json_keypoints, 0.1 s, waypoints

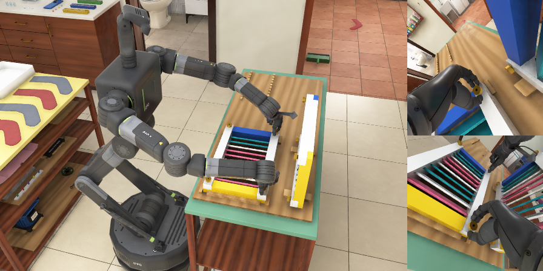R 611 -188 79, 0 0 -100, 4 100 0, 29, tips 15 25 124, 23 69 126, 7 69 125, -10 40 66, -22 39 60. L 610 193 78, 0 0 -100, -14 -99 0, 28, tips 15 -26 124, 23 -68 125, 6 -69 125, -10 -40 66, -22 -39 59. Base. Camera 703 -1222 1171, -24 74 -63, 96 28 -3
{"right": {"points": [611.3, -188.4, 198.9, 610.5, -212.5, 78.9, 612.2, -163.9, 79.0], "thumb": [15.0, 25.1, 124.5], "index": [23.5, 68.7, 125.5], "middle": [6.6, 68.9, 125.0], "ring": [-9.8, 39.8, 65.9], "little": [-21.5, 38.8, 59.7]}, "left": {"points": [609.6, 192.9, 198.2, 606.8, 168.9, 78.2, 613.5, 216.3, 78.1], "thumb": [15.4, -25.5, 124.1], "index": [23.4, -68.1, 125.5], "middle": [5.8, -68.7, 125.3], "ring": [-9.5, -40.3, 65.9], "little": [-21.6, -39.2, 59.4]}, "base": [0.0, 0.0, 0.000]}

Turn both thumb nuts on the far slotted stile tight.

{"right": {"points": [612.0, -189.5, 198.3, 611.3, -213.5, 78.3, 613.3, -165.4, 78.3], "thumb": [15.2, 25.2, 124.5], "index": [24.4, 68.8, 125.5], "middle": [6.6, 68.2, 124.9], "ring": [-9.9, 39.8, 65.7], "little": [-21.0, 39.0, 59.2]}, "left": {"points": [610.9, 192.5, 198.5, 607.6, 169.0, 78.5, 614.6, 215.7, 78.4], "thumb": [15.9, -25.9, 124.2], "index": [24.4, -68.1, 125.5], "middle": [5.8, -68.7, 125.2], "ring": [-9.6, -39.7, 65.4], "little": [-21.2, -39.2, 58.6]}, "base": [0.1, 0.6, 0.000]}
